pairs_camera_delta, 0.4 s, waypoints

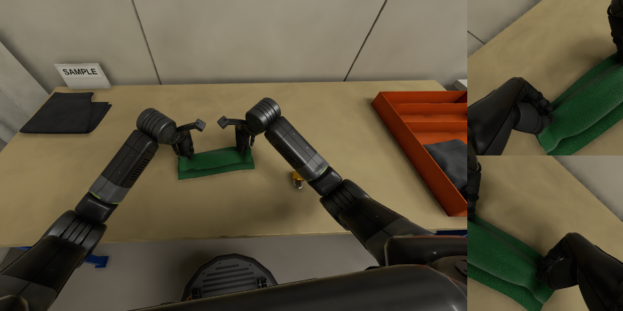R 24 -27 697, -8 74 66, -22 -66 72, 0, tips 15 34 125, 19 48 125, 4 50 125, -12 47 121, -28 49 109. L -157 -6 681, 12 72 68, 5 68 -73, 1, tips 16 -35 125, 22 -52 126, 4 -49 125, -13 -47 122, -28 -49 110. Base. Head -8 52. Camera 586, 0 -59 -81

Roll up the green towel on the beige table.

R: position x=+0 y=-6 z=-8 rotation rx=+15.6 ry=-1.9 rz=+1.5 thumb thumb_x=+2 thumb_y=+25 thumb_z=-10 index index_x=+0 index_y=-12 index_z=-5 middle middle_x=+1 middle_y=-6 middle_z=-3 ring ring_x=+0 ring_y=+0 ring_z=+0 little little_x=+1 little_y=+1 little_z=+0 | L: position x=+0 y=-7 z=-8 rotation rx=+15.3 ry=-1.4 rz=+1.1 grip=-1 thumb thumb_x=+1 thumb_y=-25 thumb_z=-10 index index_x=-2 index_y=+15 index_z=-6 middle middle_x=+1 middle_y=+6 middle_z=-3 ring ring_x=+0 ring_y=+0 ring_z=+0 little little_x=+0 little_y=+0 little_z=+0 | base forward=+0 left=+0 turn_left=+0.0
